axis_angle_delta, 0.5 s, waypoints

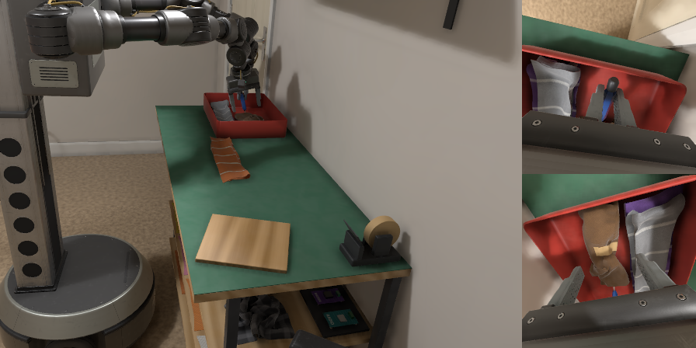R 628 139 103, 23 18 -96, -97 -5 -24, 85. L 651 369 65, -1 12 -99, 100 5 0, 16. Base. Camera 327 -1428 608, 21 87 -44, 98 -20 8

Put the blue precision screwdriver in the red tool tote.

right position: 0.0 0.0 0.0
left position: 0.0 0.1 -4.1; rotation: -1.00 -0.05 0.00 19.6; gripper: 0.8
base: 0.0 0.0 0.0
